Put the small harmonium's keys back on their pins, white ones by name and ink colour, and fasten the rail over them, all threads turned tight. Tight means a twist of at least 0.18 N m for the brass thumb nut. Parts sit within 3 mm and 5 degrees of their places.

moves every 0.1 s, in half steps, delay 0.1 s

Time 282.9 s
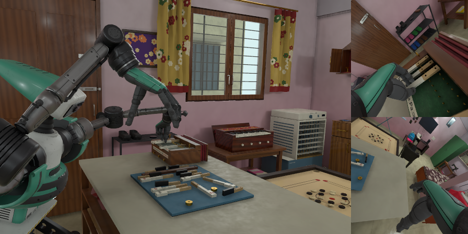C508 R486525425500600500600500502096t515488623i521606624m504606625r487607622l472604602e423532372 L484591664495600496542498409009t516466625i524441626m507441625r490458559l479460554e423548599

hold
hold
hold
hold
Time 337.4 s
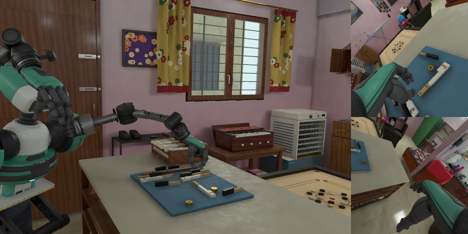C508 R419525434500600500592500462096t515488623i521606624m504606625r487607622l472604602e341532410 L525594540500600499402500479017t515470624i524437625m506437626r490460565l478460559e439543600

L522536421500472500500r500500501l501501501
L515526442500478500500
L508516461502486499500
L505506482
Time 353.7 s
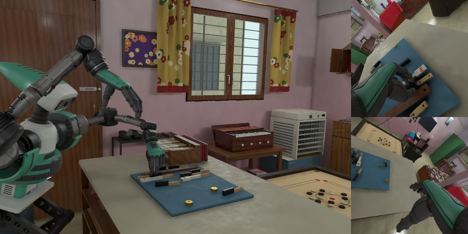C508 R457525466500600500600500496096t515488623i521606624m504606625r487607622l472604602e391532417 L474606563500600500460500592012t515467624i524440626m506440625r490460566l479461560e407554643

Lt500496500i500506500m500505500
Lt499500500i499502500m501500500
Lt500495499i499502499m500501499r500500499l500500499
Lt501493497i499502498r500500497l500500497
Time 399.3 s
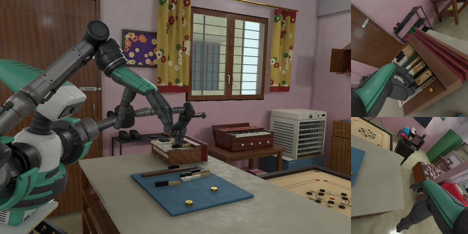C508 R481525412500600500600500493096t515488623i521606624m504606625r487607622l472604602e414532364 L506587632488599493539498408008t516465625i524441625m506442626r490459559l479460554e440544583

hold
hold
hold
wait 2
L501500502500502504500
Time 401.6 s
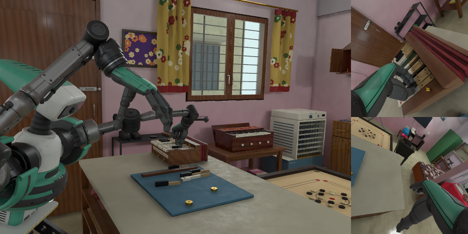C508 R481525412500600500600500494096t515488623i521606624m504606625r487607622l472604602e414532364 L506590632481598491539499408008t516465625i524441625m506442626r490459559l479460554e447548576

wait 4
L500500500501502502500t500495499i499502500m500503499
L500500500502502504500t500498500i500501500m500501500
L500500500502502504500t500501500i500499500m500499500
Lt500501500m500499500
Lt500502500i500498500m500498500
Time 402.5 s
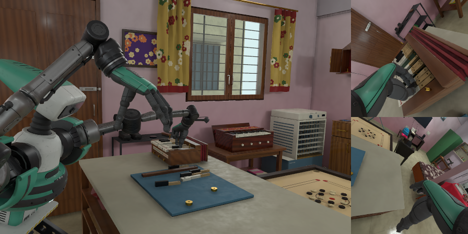C508 R481525412500600500600500493096t515488623i521606624m504606625r487607622l472604602e414532364 L506590632479598492538501407010t516466625i524441626m507441626r490459559l479460554e448549575

L499498498t500502500i500497500m500497500
L499494498t500503500i500495500m500496500
L500476496m500496500r500500501l500500501
L501460484i500499500m500498500r500501503l500501502
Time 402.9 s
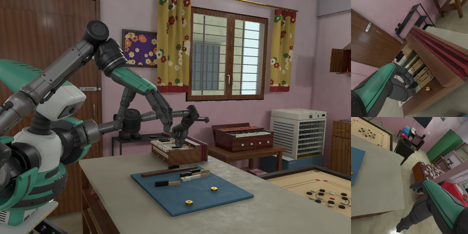C508 R481525412500600500600500494096t515488623i521606624m504606625r487607622l472604602e414532364 L506590632479597492538501407016t515469625i524437625m507438626r490459559l479460554e448549575

L506460455502498495500t500501499r500501505l501502503
L509468425503496492500t500500499m500500499l501501503
L511488397504496489500l500500502
L515508378504494489500r500500502l500500502e478478515
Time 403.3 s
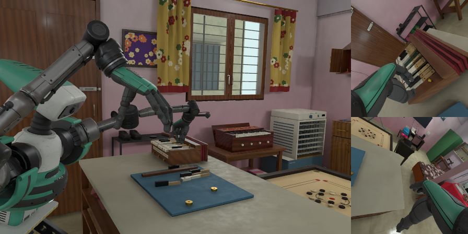C508 R481525412500600500600500494096t515488623i521606624m504606625r487607622l472604602e414532364 L508583623482598494539501408019t515470624i524436625m507436626r491460564l479461557e444543578

L518524370504494489500
L519532367504494489500
L520540369503494488500
L517546372501494488500e522506476
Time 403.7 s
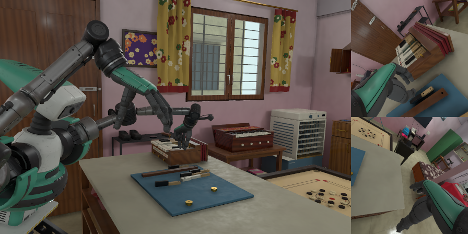C508 R481525412500600500600500493096t515488623i521606624m504606625r487607622l472604602e414532364 L512587597491600497542502409018t515470624i524436625m507436625r491460565l479461559e442540580

L515544387502494490500
L513540401503496492500
L511532424502498495500
L507524450500498496500
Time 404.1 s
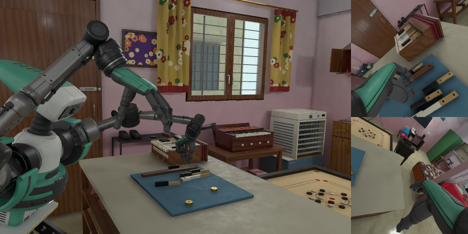C508 R481525412500600500600500494096t515488623i521606624m504606625r487607622l472604602e415533364 L515596573498600500546501411018t515470624i524436625m507436625r491460565l479461559e447542575

L503512474
hold
hold
L500500500
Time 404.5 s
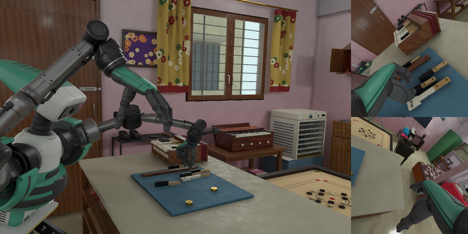C508 R481525412500600500600500494096t515488623i521606624m504606625r487607622l472604602e415533364 L516599566500600500547500412018t515470624i524436625m507436625r491460565l479461559e449543572

hold
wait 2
L500516500
L501532497500502500500
L501538497
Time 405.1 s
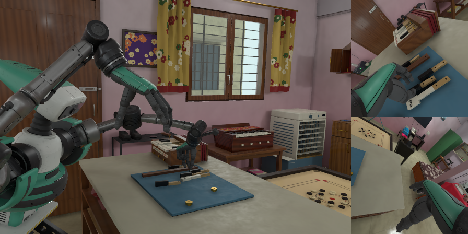C508 R481525412500600500600500493096t515488623i521606624m504606625r487607622l472604602e415533364 L516601566500600500547500411018t515470624i524436625m507436625r491460565l479461559e449544572

L500532500t500498500i500503500m500502500e502506499
L500518500t500496500i500505500m500504500
Li500505500m500504500
Lt500496500i500505500m500505500
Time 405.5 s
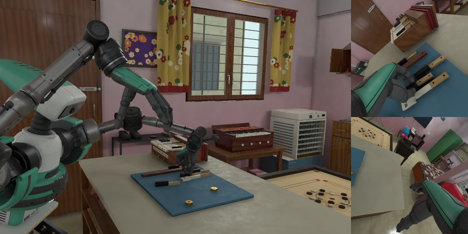C508 R481525412500600500600500494096t515488623i521606624m504606625r487607622l472604602e414532364 L516607566500600500546500411013t515467624i524440626m507439625r491460565l479461559e450545572

Lt500496500i500506500m500505500
Lt500501500i499501500m500502500
Lt500496499i499502499
Lt500493498i499502499m499501499r499500497l500499498
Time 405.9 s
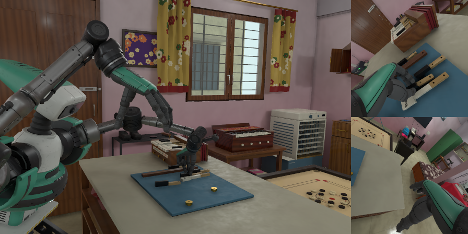C508 R481525412500600500600500494096t515488623i521606624m504606625r487607622l472604602e414532364 L516607566500600500546500411010t515468625i524443626m507442626r491460565l479461559e450545572

L498498501t501492498i500504499m499502499l501500497
L497478504500502500500m500503499r500500497l501500497
L496456511500506500500r500500497l500500498
L493436532500516500500l500499498
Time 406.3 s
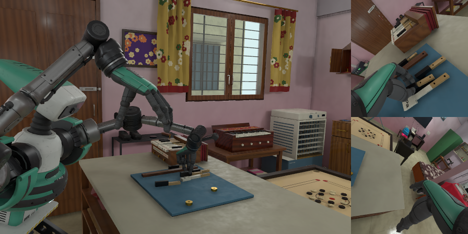C508 R481525412500600500600500493096t515488623i521606624m504606625r487607622l472604602e414533364 L516604567500600500545500411008t515466624i524443626m506442626r490460562l479461556e449545572

L488426559501528502500
L482424588499536503500r500499499l500499499
L478432608499538503500e434482562
L476442618499532503500e433486556
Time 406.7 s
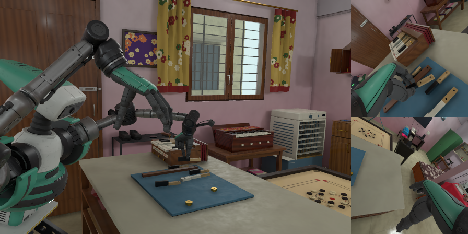C508 R481525412500600500600500494096t515488623i521606624m504606625r487607622l472604602e414532364 L514589581499600499525500403008t515466624i525443626m507442626r490459560l478460554e441540580

L476450622501524502500
L475462625502512504500
L474472627502498504500
L475484629501484502500
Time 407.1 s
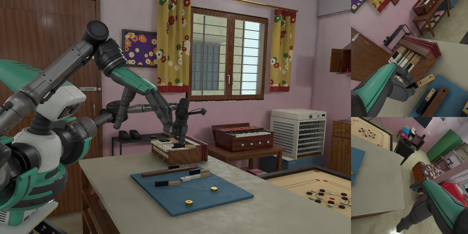C508 R481525412500600500600500493096t515488623i521606624m504606625r487607622l472604602e414533364 L508580606497600499511500401008t515466624i525443626m507442626r490459560l478460554e429540591

L476494626501474502500e502502499
L478512612499468503500e519504489
L483524590501466502500e531506481
L489530561501472502500
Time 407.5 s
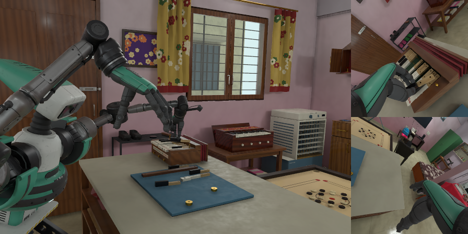C508 R481525412500600500600500494096t515488623i521606624m504606625r487607622l472604602e414532364 L503580631495600497530499405008t515466624i525443626m507442626r490459560l478460554e429541591

L495526536502480499500
L498518514502490499500
hold
hold
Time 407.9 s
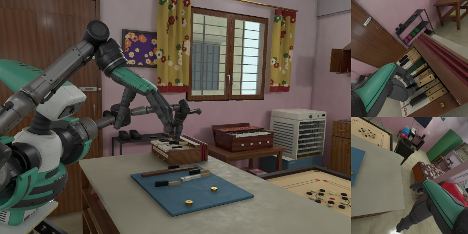C508 R481525412500600500600500493096t515488623i521606624m504606625r487607622l472604602e414532364 L502585638495600497541500409008t515466624i525443626m507442626r490459560l478460554e434543589

hold
hold
hold
hold
L503502501500496500500
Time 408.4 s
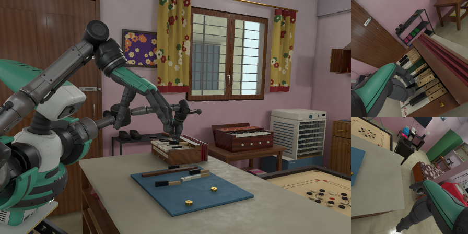C508 R481525412500600500600500494096t515488623i521606624m504606625r487607622l472604602e414532364 L502585638495600498541500409008t515466624i525443626m507442626r490459560l478460554e434543589

L504506500500492500500
L504508500502492499500
L503508501501494497500
L500506500499496498500
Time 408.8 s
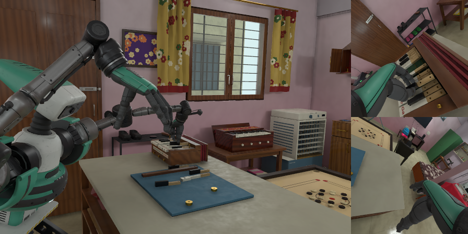C508 R481525412500600500600500494096t515488623i521606624m504606625r487607622l472604602e414532364 L503586638496600498545500411008t515466624i525443626m507442626r490459560l478460554e436544587

L498504501
L498504501
L498504501
L498506501
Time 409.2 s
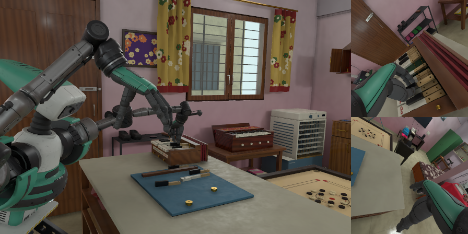C508 R481525412500600500600500494096t515488623i521606624m504606625r487607622l472604602e414532364 L503587638496600497546499411008t515466624i525443626m507442626r490459560l478460554e436544587

L499506503
L500506500500502500500
L502506499
L500506500
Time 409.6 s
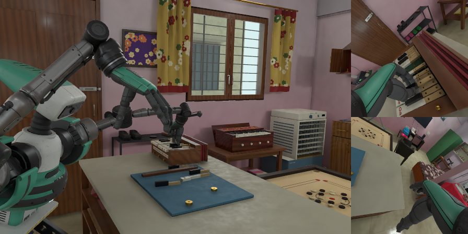C508 R481525412500600500600500494096t515488623i521606624m504606625r487607622l472604602e414532364 L503589639496600497545499411008t515466624i525443626m507442626r490459560l478460554e436545588

L498506501
hold
hold
L500500500
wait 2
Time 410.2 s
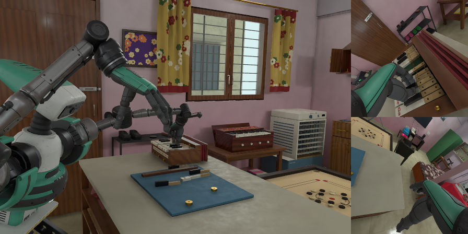C508 R481525412500600500600500494096t515488623i521606624m504606625r487607622l472604602e414532364 L503590639496600497545499411008t515466624i525443626m507442626r490459560l478460554e436545588

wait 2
L497500499504500498500t502494498i498504498m499504498r500499499
L497502499505500496500t501496499i499503499m500503499
L497504499506500493500t500498500i500501500m500501500r499500500
L499502498504500494500t500501500i501499500m500499500r500501501
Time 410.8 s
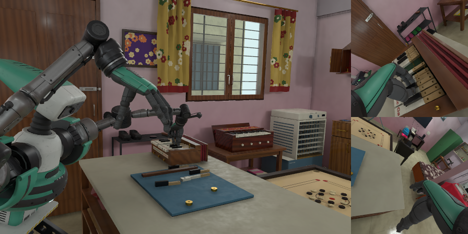C508 R481525412500600500600500494096t515488623i521606624m504606625r487607622l472604602e414532364 L503590639497600499545501411008t515466624i524443626m506442625r490458559l478460554e434545589

L499502498503500496500i500499500m500498500
L499500498t500502500i500498500m500498500
Lt500502500i500497500m500497500
L499494498t500503500i500495500m500496500l500500501
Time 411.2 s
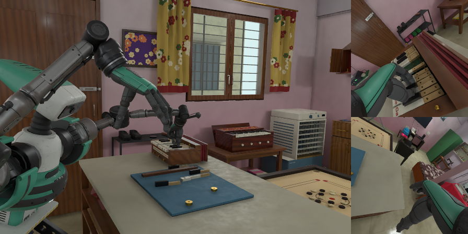C508 R481525412500600500600500494096t515488623i521606624m504606625r487607622l472604602e414532364 L503591638500600502545501411012t515468625i524441626m506440626r490459560l478460554e432546591

L501478493i500495500r500500502
L504464480
L511468448r500500502l500500501
L518484416500498500500t500499500r500500502l501501503e508484489
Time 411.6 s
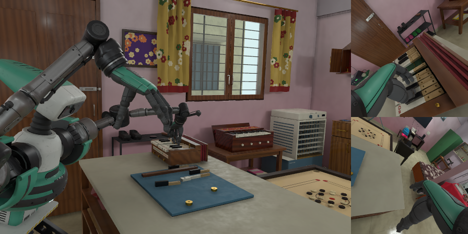C508 R481525412500600500600500494096t515488623i521606624m504606625r487607622l472604602e414532364 L503587637501600501546501411019t515470625i524436626m507436626r490459562l478460555e432544591

L526502391i499501500r500500502e516484483
L529516378498496501500r500500502l501501503
L530526375r500500502l500500502
L530532375498496501500
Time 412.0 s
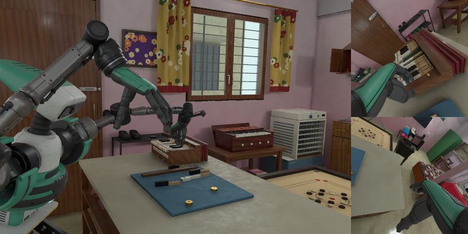C508 R481525412500600500600500493096t515488623i521606624m504606625r487607622l472604602e414533364 L508586616501600502547501412018t515470625i524436626m507436626r490459564l479461558e434542588

L530536375r500500501
L530536375498498501500e545504455
L528536376498496501500e546502447
L527534379e544508444
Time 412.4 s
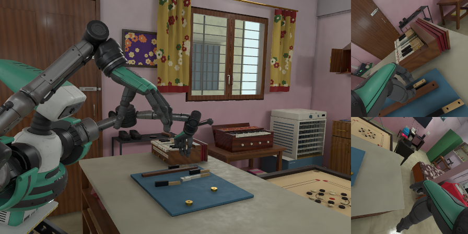C508 R481525412500600500600500494096t515488623i521606624m504606625r487607622l472604602e414532364 L514594590500600502549501413018t515470625i523436626m507436626r490459566l479461559e443543580

L525532393496498502500e542510443
L522524410496498500500
L513516434497498499500
L508512456
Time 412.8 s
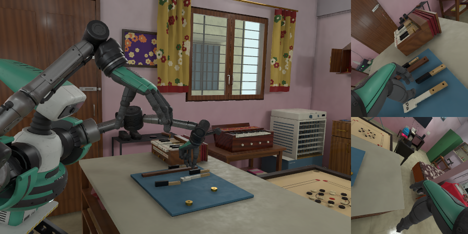C508 R481525412500600500600500494096t515488623i521606624m504606625r487607622l472604602e414532364 L520600567500600500551501414018t515470625i523436626m507436626r490459566l479461559e452544568

L505504478
hold
hold
hold
